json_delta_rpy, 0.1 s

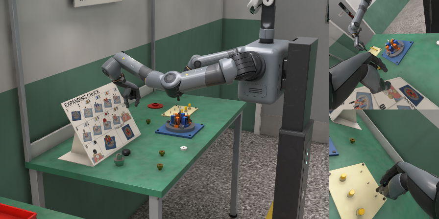R 641 -339 99, 1 0 -100, 87 49 1, 5, tips 17 36 123, 25 59 125, 6 56 125, -14 43 56. L 652 165 173, 0 0 -100, 33 94 0, 16, tips 17 -24 124, 25 -69 125, 6 -44 74, -13 -40 66. Base. Camera -458 1934 813, 44 -84 -31, -89 -46 0

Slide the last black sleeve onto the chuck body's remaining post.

{"right": {"position": {"x": -10.0, "y": 23.6, "z": 6.4}, "rotation": {"roll": 0.1, "pitch": -0.4, "yaw": -1.9}, "grip": 0.00}, "left": {"grip": 0.16}}
